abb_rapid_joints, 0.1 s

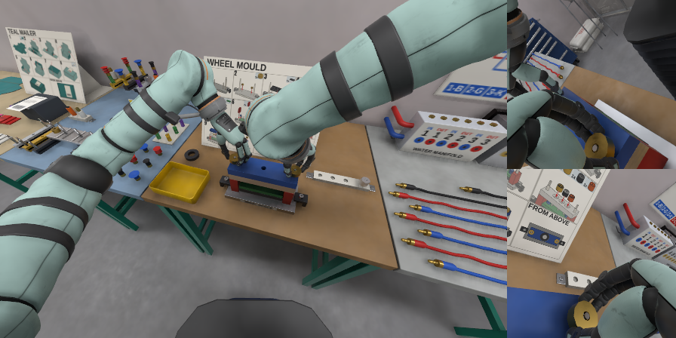R joints 146 38 -120 118 130 -92 173, 442 -96 986, 0 1 -100, 58 -82 -1, 24, tips 13 21 104, 21 57 106, 6 58 106. L joints 78 38 -38 88 145 -118 -15, 483 55 985, 1 0 -100, 50 87 0, 24, tips 15 -21 104, 21 -57 105, 6 -58 106. Torso joints 189. Base. Head 1 39. Camera 180 2 1303, 64 1 -77, 1 -100 0
T_ROB_R: MoveAbsJ [146.1,38.4,-119.9,117.6,129.9,-91.8,173.2], vmax, fine, tool0;
T_ROB_R: g_MoveTo 24.0;
T_ROB_R: Set_thumb [13.1,21.4,104.4];
T_ROB_R: Set_index [20.8,57.5,105.6];
T_ROB_R: Set_middle [5.7,58.5,105.8];
T_ROB_L: MoveAbsJ [78.3,38.1,-37.8,88.0,145.3,-118.3,-14.7], vmax, fine, tool0;
T_ROB_L: g_MoveTo 23.6;
T_ROB_L: Set_thumb [15.2,-21.0,104.3];
T_ROB_L: Set_index [20.7,-56.5,104.9];
T_ROB_L: Set_middle [5.8,-57.9,105.7];
Set_torso [189.3];
Set_base [0.0,0.0,0.0];
Set_head [0.6,38.7];

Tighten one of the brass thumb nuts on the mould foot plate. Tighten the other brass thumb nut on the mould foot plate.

T_ROB_R: MoveAbsJ [146.3,38.2,-120.1,117.8,129.7,-91.3,172.7], vmax, fine, tool0;
T_ROB_R: g_MoveTo 26.2;
T_ROB_R: Set_thumb [13.1,20.4,104.4];
T_ROB_R: Set_index [20.5,58.9,105.4];
T_ROB_R: Set_middle [5.7,59.8,105.5];
T_ROB_L: MoveAbsJ [78.1,38.2,-37.7,88.0,145.0,-118.0,-14.5], vmax, fine, tool0;
T_ROB_L: g_MoveTo 26.7;
T_ROB_L: Set_thumb [14.6,-19.7,104.1];
T_ROB_L: Set_index [20.7,-58.5,104.9];
T_ROB_L: Set_middle [5.8,-59.9,105.7];
Set_head [0.7,38.7];
